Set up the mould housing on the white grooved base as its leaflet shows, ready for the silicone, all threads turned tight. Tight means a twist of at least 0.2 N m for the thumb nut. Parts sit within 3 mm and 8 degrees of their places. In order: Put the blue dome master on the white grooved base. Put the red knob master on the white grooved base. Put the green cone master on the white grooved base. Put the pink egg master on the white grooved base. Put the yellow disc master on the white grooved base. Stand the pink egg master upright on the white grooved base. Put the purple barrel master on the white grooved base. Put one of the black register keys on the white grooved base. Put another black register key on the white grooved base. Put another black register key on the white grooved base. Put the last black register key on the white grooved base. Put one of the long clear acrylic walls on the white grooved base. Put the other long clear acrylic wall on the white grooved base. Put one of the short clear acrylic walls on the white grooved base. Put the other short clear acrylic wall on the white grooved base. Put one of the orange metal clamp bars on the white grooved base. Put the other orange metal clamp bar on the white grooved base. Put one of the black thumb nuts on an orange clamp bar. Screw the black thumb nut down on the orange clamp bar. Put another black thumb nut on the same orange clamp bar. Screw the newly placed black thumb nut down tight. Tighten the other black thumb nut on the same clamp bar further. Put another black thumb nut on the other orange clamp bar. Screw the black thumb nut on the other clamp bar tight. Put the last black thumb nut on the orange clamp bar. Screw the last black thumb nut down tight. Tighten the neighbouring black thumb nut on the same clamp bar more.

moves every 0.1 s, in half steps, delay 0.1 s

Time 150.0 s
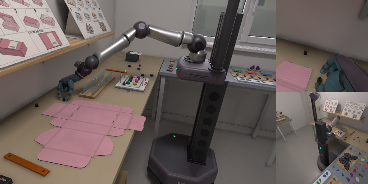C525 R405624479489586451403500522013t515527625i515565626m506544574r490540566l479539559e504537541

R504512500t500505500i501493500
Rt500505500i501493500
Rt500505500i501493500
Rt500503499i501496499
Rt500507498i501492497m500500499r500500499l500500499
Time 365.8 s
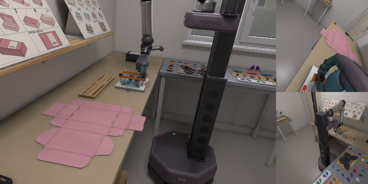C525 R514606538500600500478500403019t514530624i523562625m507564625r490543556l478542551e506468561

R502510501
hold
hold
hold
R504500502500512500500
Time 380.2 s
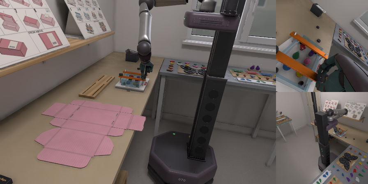C525 R514608538500600500546500589019t514529624i524562625m506563625r490540559l479540553e512500578

R501498503498636499500
R502498501500636500500t504519494r500501498l500501499e555542584
R502498501500632500500
R502498501500610500500
R502498501500580500500r499502499l500501499
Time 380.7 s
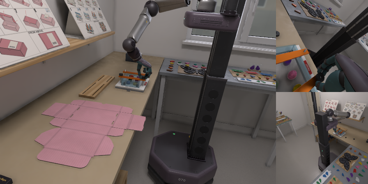C525 R514608538500600500599500515019t515529624i524563626m506563625r490541556l478541552e523509594

R502498501500546500500
hold
hold
hold
hold
R502498501500494500500t501510498i499495499m500495499
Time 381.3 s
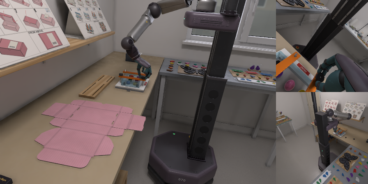C525 R514608538500600500600500495019t515529624i524563626m506563625r490543556l478542551e526510598

R502498501500486500500t499500500i500499500m500499500
R502498501500474500500t500498500i500502500m500502500
R502498501499460502500t500496500i500504500m500504500
R502498501499432502500t500494499i500509499m500508499r500499502l500499501
R502498501499404502500t500495500i500507500m500506500r501497503l501497503
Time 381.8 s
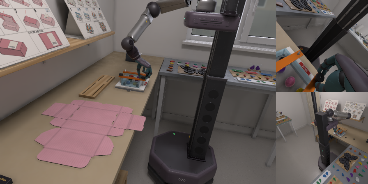C525 R514608538500600500599500511026t515525624i524566626m507566625r490543556l478542551e524509596

R503500499500384500500t500498500i500504500r500498506l500499504e449472425
R501500498500376500500r500499504l501499503
R502500501502374501500l501499505
R502498501502374501500r500500502e462460435
R502498501502374501500r500500502l500500504
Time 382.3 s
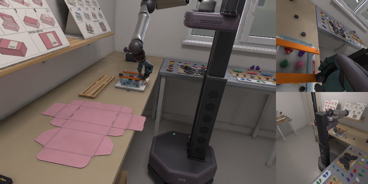C525 R514608538500600499551501586035t515522624i524572626m507571625r490540562l479539558e513501580

R502498501502374501500r500500502l500500502
R503498499500374500500r500500502e475454448
R502498501500376500500r500500502
R502498501500376500500r500500502
R504498502500376500500e486454458
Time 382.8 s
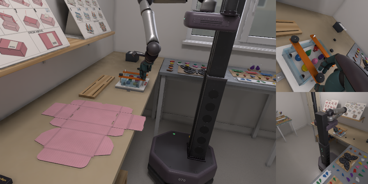C525 R514608538500600499471501596035t515522624i524572626m507571625r490540565l479539560e508493571

R504498500499376502500
R503498499499376502500
R502498501499374502500e494456474
R504498502500380500500
R504498500500414500500
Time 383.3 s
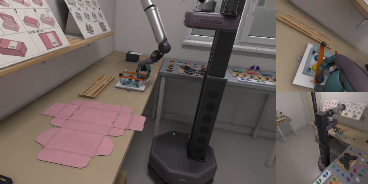C525 R513608538500600500407500537035t515522624i524572626m507571625r490540566l479539560e506483563

R504498500
hold
hold
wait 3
Rt500505500i500494500m500495500
R502500501500504500500
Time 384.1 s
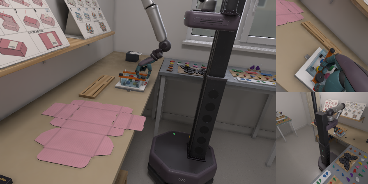C525 R514608538500600500400500509034t515522624i524572626m507571625r490540566l479539560e505480561

R502500501500508500500t500505500i500494500m500495500
R502498501500512500500t500504500i500494500m500495500
R500498500499524502500t500499500i500494500m500495500
R500498500499540502500i499498500m500494500
R501500498500574500500t501506499i499497499m500498499e502526513
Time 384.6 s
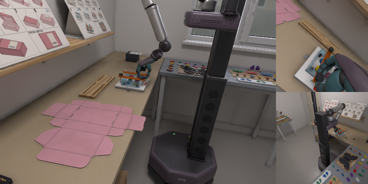C525 R513608538500600500402500518023t514525625i524563626m507564626r490540566l479539560e505481561

R501500498500606500500t502515497i499495498m499496498r500500498l500501498
R502500501500630500500t503521494i499491497m499494496r500500497l501500497
R502498501500640500500t503520494m499492496r500500497l501501497e512552538
R501498503500642500500t504520494i498491497m500491496r500500497l501501497
R501498503501644498500r500500497
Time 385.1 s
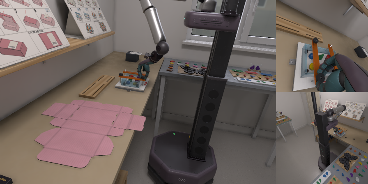C525 R513608538499600500444500583019t513529624i524561625m506563625r490540563l479540556e507490567

R501498503501644498500r500500497l500500498
R502498501498644499500r500500497l500500498e527554560
R502498501498642499500
R502498501498642499500i499490497r500501497l500501498
R502498501500642500500e544548575
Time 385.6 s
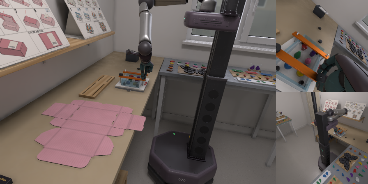C525 R513608538500600500533500594019t514529624i524562625m506564625r490540559l479540553e511499577

R502498501500642500500
R502498501500642500500r500501499l500501499
R502498501498636499500
R502498501498612499500
R501498498498582499500r499501499
